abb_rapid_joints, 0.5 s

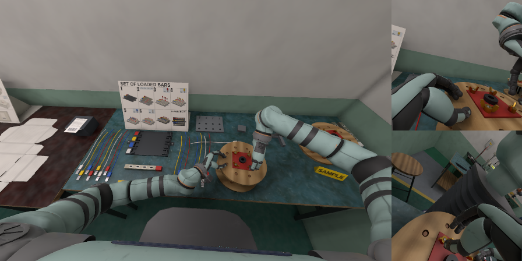R joints 47 54 -53 99 148 -126 -64, 339 -224 152, 0 0 -100, -94 34 0, 20, tips 12 23 105, 20 56 106, 6 56 105. L joints 27 23 -71 103 -25 -40 147, 362 -109 117, 13 -89 -44, -98 -5 -18, 24, tips 17 -24 103, 20 -60 105, 8 -61 105. Torso joints 384. Base. Head 3 49. Camera 76 5 662, 65 3 -76, 5 -100 0
T_ROB_R: MoveAbsJ [46.8,53.9,-52.9,98.8,147.5,-126.2,-64.5], vmax, fine, tool0;
T_ROB_R: g_MoveTo 20.2;
T_ROB_R: Set_thumb [12.1,23.1,104.6];
T_ROB_R: Set_index [19.8,55.8,105.6];
T_ROB_R: Set_middle [5.5,55.9,104.9];
T_ROB_L: MoveAbsJ [27.1,23.0,-70.7,102.6,-25.2,-39.9,147.3], vmax, fine, tool0;
T_ROB_L: g_MoveTo 24.3;
T_ROB_L: Set_thumb [16.5,-23.9,103.5];
T_ROB_L: Set_index [19.7,-60.0,105.2];
T_ROB_L: Set_middle [8.2,-61.5,104.8];
Set_torso [383.9];
Set_base [0.0,0.0,0.0];
Set_head [3.0,48.6];

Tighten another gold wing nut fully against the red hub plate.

T_ROB_R: MoveAbsJ [48.2,51.2,-56.1,96.0,148.1,-131.6,-69.3], vmax, fine, tool0;
T_ROB_R: g_MoveTo 20.3;
T_ROB_R: Set_thumb [12.2,22.8,104.7];
T_ROB_R: Set_index [20.0,55.4,106.0];
T_ROB_R: Set_middle [5.5,56.1,105.0];
T_ROB_L: MoveAbsJ [27.3,22.6,-71.0,101.4,-24.6,-39.8,147.2], vmax, fine, tool0;
T_ROB_L: g_MoveTo 28.1;
T_ROB_L: Set_thumb [13.0,-19.8,104.5];
T_ROB_L: Set_index [19.6,-60.1,105.2];
T_ROB_L: Set_middle [5.8,-59.7,104.7];
Set_base [-0.1,-0.1,0.0];
